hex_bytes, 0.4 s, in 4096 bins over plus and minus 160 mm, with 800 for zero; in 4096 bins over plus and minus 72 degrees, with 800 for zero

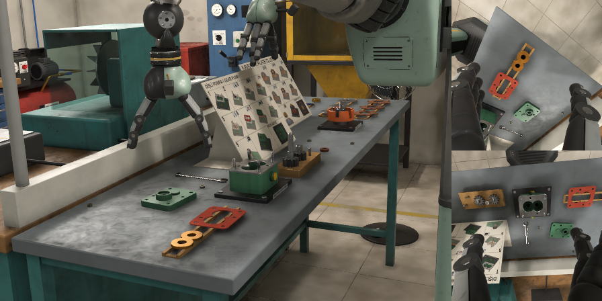R 94 152 1546, 1 100 0, -44 0 -90, 126, tips 0 -76 145, 23 102 129, 0 74 147, -23 102 129. L -120 269 1143, -1 100 0, -100 -1 -6, 126, tips 0 76 145, 23 -74 147, 0 -74 147, -23 -74 147. Base. Camera 511, -1 25 97, 100 4 0

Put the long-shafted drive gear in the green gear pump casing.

82A6BD9938008008000B08008567FF8008008008007B48008008008007F67F27F7800800800000800800800800800800800800800800800800800800800
